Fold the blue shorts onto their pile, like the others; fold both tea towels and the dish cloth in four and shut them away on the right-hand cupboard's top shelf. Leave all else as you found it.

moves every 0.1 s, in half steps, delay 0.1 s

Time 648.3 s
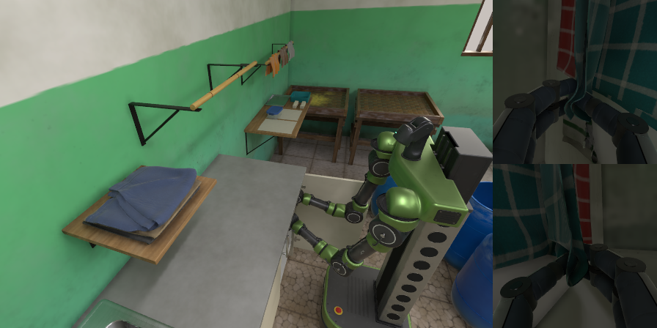C534 R527810557413546519457411517000t500493645i512506647m488505647e647779518 L512810518422546542544588483000t500506645i512494647m488494647e604775432

R527512491497500490500 L526512488497498490500
R525512490497500490500 L525512490497500490500
R523510491497500490500 L523512490495500492500
R520510493497500490500 L521512491497500492500
R517508494497500492500 L515510493497500492500
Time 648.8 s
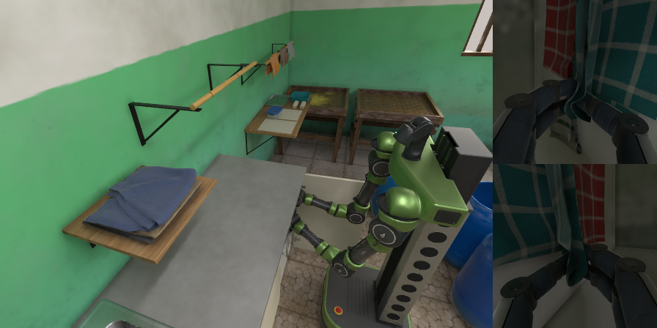C534 R532813555417553518450415519000t500493645i512506647m488505647e649780517 L518813516426553540550584482000t500506645i512494647m488494647e606776431

L510506495
hold
R503500499
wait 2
R507498498501500498500 L508498497
R515496495 L514496492
